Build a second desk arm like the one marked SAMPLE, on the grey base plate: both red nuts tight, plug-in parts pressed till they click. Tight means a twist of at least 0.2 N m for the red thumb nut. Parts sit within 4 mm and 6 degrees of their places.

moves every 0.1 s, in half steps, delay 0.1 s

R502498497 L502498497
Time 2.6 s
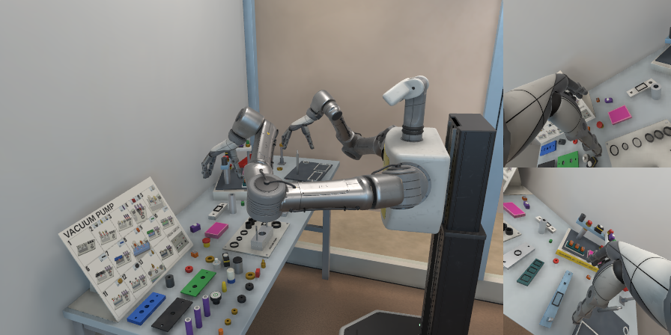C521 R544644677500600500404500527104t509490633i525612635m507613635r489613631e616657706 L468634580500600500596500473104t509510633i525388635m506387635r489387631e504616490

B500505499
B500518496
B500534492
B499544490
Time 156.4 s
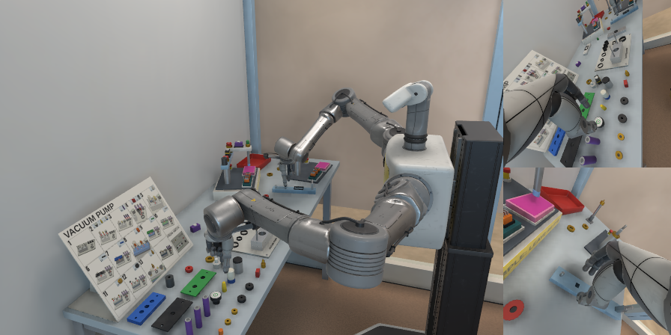C521 R529687681500600501521499598046t514520634i525582635m507582635r489543571e599598685 L472663486500600500531500405018t515473634i517425635m507453580r489456571e543603403

hold
R500510500497502501500
R500522500
R500534500
R500540500
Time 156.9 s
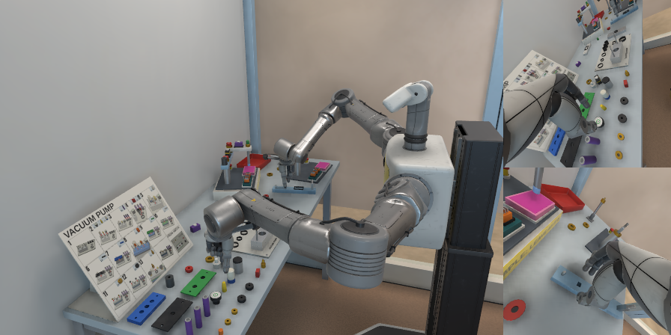C521 R529688681500600500522500598046t514520634i525582635m507582635r489543571e598599685 L472663485500600500531500405018t515473634i517425635m507453580r489456571e543603403

R501534498e481514496
R503522499
hold
hold
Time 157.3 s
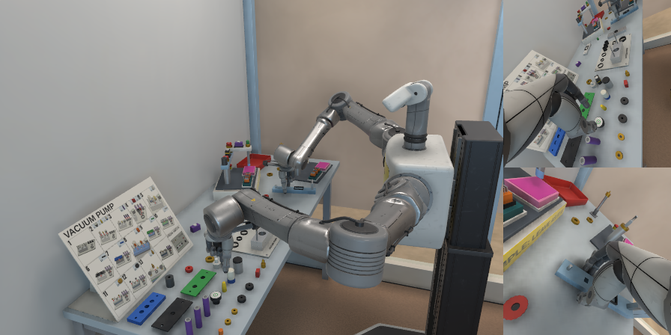C521 R529696680501600499522501598046t514520634i525582635m507582635r489543571e595602685 L472663486500600500531500405018t515473634i517425635m507453580r489456571e543603403

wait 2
Rt500502500i500498500m500498500
R503500499t501505500i500495500m500495500
hold
Rt501504500i500495500m500495500
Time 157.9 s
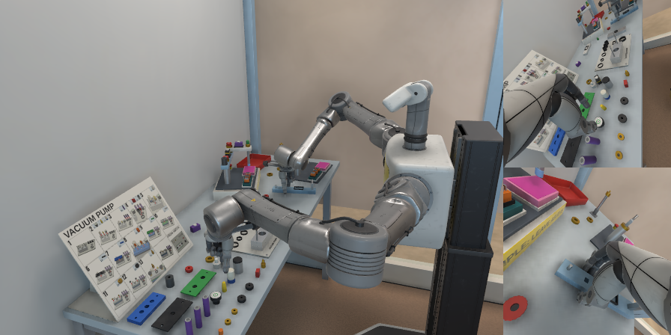C521 R529697680500600499522501598042t514522634i525580635m507580635r489543571e595602685 L472663486500600500531500405018t515473634i517425635m507453580r489456571e543603403

Rt500503500i500495500m500495500
Rt500503500i500495500m500495500
R500498500t500503500i500495500m500495500
Rt500506499i500497499m500497499
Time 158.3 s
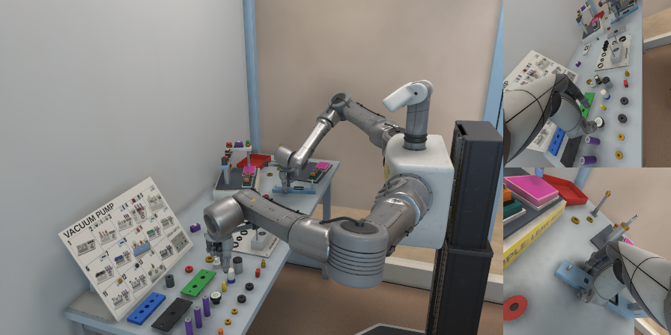C521 R529697680500600499522501598032t515526634i526574636m507574636r489543571e595602685 L472663486500600500531500405018t515473634i517425635m507453580r489456571e543603403

Rt502520494i499491497m500491496r500500497
Rt504534488i498485495m499485493
R503496499t504536486i498483495m499483493r500500497
R503486499t504536486i498482494m499482492r500500497
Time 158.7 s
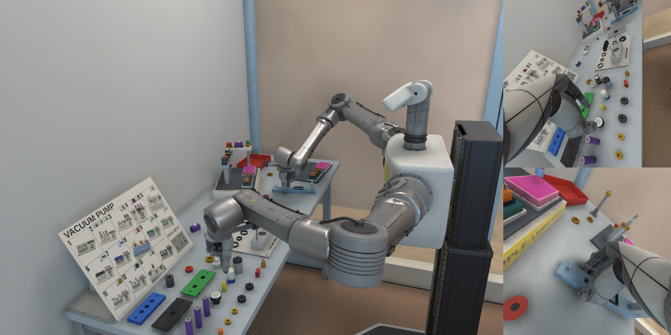C521 R529697680500600499522501598028t515528633i526572635m506573635r489544569e595602685 L472663486500600500531500405018t515473634i517425635m507453580r489456571e543603403

R503474502t504536486r500500497
R506456509500494500500t504535486i497481494r500500497
R509440518500484500500t504536486r500501497
R517428539499468497500t504536486r500501497
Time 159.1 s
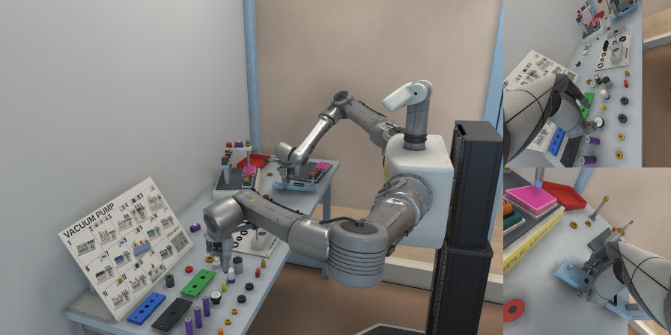C521 R529690682500600499519500598028t515528634i526572635m506573635r489544565e598600685 L472663486500600500531500405018t515473634i517425635m507453580r489456571e543603403

R525422559499452497500t504535486r500501497
R531420568499444497500t503536486m500482493r500501497
R530420569501444498500t503536486
R528420568501444498500t503536486r500501499
